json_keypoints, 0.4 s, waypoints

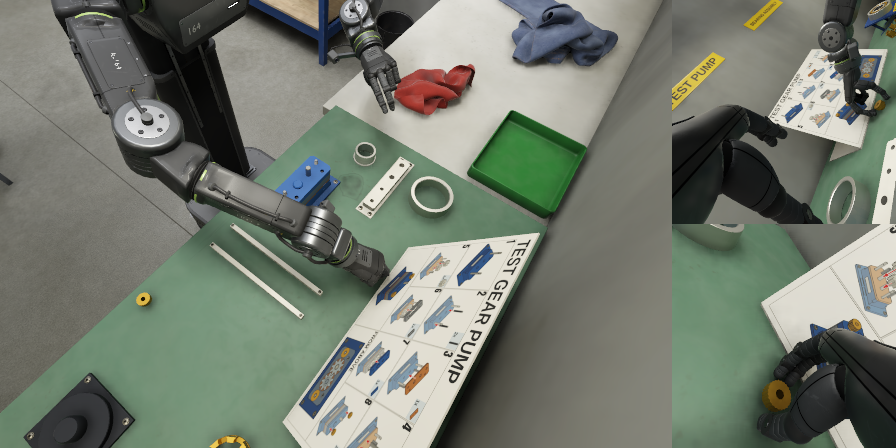R 700 -214 15, -1 0 -100, 87 49 -1, 36, tips 13 15 105, 20 63 105, 5 63 105, -8 34 56, -18 33 50. L 540 71 165, 67 -20 -72, -47 64 -61, 80, tips 13 7 104, 20 -85 106, 5 -86 105, -9 -34 55, -19 -34 49. Base. Camera 779 -466 690, -25 40 -88, 80 59 4
{"right": {"points": [700.7, -213.5, 134.6, 675.9, -227.6, 14.8, 724.3, -200.2, 14.4], "thumb": [12.5, 15.1, 104.5], "index": [19.8, 63.1, 105.5], "middle": [5.1, 63.5, 105.2], "ring": [-8.4, 33.7, 56.0], "little": [-17.9, 32.8, 50.3]}, "left": {"points": [459.9, 94.6, 251.4, 516.5, 102.8, 134.7, 563.3, 39.2, 195.5], "thumb": [12.7, 6.6, 104.4], "index": [20.3, -85.3, 105.6], "middle": [5.3, -85.8, 104.9], "ring": [-8.7, -33.9, 55.2], "little": [-18.6, -33.5, 49.5]}, "base": [0.0, 0.0, 0.000]}

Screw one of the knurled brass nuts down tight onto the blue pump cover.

{"right": {"points": [700.6, -213.2, 134.2, 680.5, -224.8, 14.4, 719.6, -202.7, 14.1], "thumb": [12.5, 20.1, 104.5], "index": [19.8, 58.1, 105.5], "middle": [5.1, 58.5, 105.2], "ring": [-8.4, 33.7, 56.1], "little": [-17.5, 33.5, 49.9]}, "left": {"points": [459.8, 94.6, 251.5, 516.4, 102.7, 134.9, 563.1, 39.2, 195.5], "thumb": [12.9, 7.4, 104.1], "index": [20.2, -84.4, 105.5], "middle": [5.3, -85.9, 104.9], "ring": [-8.8, -33.8, 55.1], "little": [-18.3, -33.6, 49.2]}, "base": [-0.1, 0.1, 0.000]}
